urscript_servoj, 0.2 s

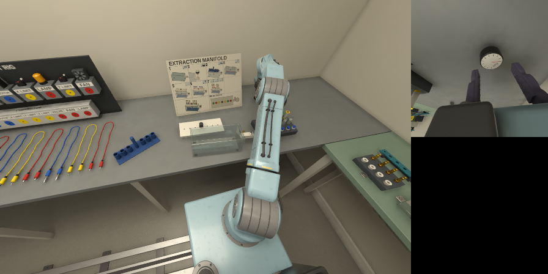R joints 30 62 2 43 -35 84 -137, 669 -375 60, -1 -17 -99, 100 -6 0, 52. Torso joints 488. Base. Head -15 52. Camera 13 165 608, 60 -16 -79, -26 -97 0
servoj([0.5213, 1.0820, 0.0320, 0.7499, -0.6162, 1.4669, -2.3880])
rq_move(71)
set_torso([0.488])
set_base([0.000, 0.000, 0.0000])
set_head([-0.2620, 0.9059])

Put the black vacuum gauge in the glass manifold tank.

servoj([0.5209, 1.0876, 0.0341, 0.7656, -0.6100, 1.4411, -2.3710])
set_base([0.000, 0.000, -0.0002])
